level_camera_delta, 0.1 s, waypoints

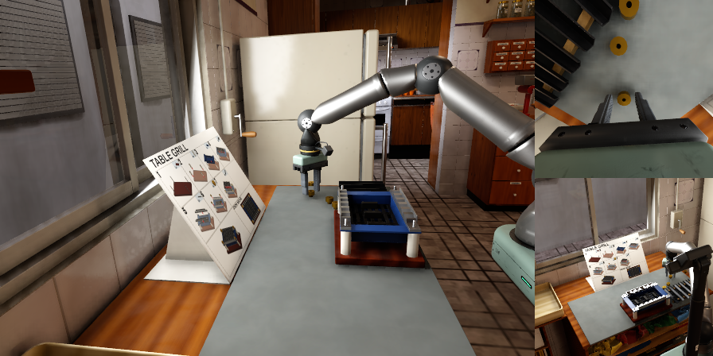R 127 374 1096, 1 100 0, -82 0 -58, 40. Base. Camera 410, -1 29 96, 100 5 0

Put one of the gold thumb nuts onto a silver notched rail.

R500499500500500500475 B500500500
